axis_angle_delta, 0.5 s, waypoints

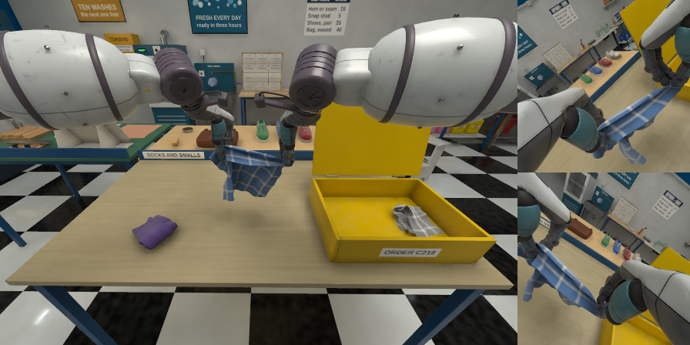R 751 -85 259, 1 0 -100, 100 -4 1, 0, tips 24 51 153, 32 69 153, 10 63 155. L 790 107 256, 1 0 -100, -95 31 -1, 0, tips 21 -48 154, 35 -61 155, 9 -64 155. Base. Head 0 32. Camera 246 0 520, 85 0 -52, 0 -100 0

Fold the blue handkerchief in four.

right position: -1.1 0.2 -9.2; rotation: -0.18 0.97 0.17 0.5; thumb: 0.1 2.3 -1.0; index: -0.1 -0.6 -0.2; middle: -0.3 -1.3 -0.8
left position: -1.2 0.3 -9.2; rotation: -0.06 0.98 -0.18 0.4; thumb: 0.3 -2.6 -1.0; index: -0.5 1.2 -0.5; middle: -0.1 1.2 -0.7
base: 0.0 0.0 0.0
head: -0.1 0.0
